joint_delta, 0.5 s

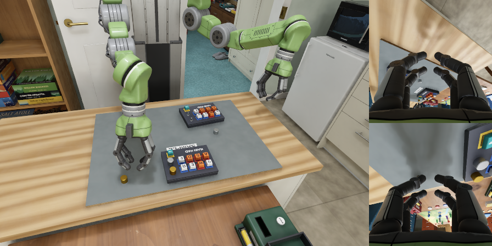R joints -7 34 16 57 137 111 75, 700 -146 70, 29 -8 -95, 26 97 0, 16, tips 19 -16 147, 18 16 146, -18 16 146, -18 -16 147. L joints 34 -11 76 49 134 149 -57, 470 388 112, 13 -20 -97, 84 54 0, 14, tips 18 15 147, 18 -15 147, -18 -15 147, -18 15 147. Torso joints 728. Base. Camera 1118 -107 546, -76 18 -63, 20 98 4

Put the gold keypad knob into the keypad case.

R531602417398511406668499t500500500i500500500m500500500r500499499 L500499501500500501499501t500501500i500500500m500500500r500500501 B500500500
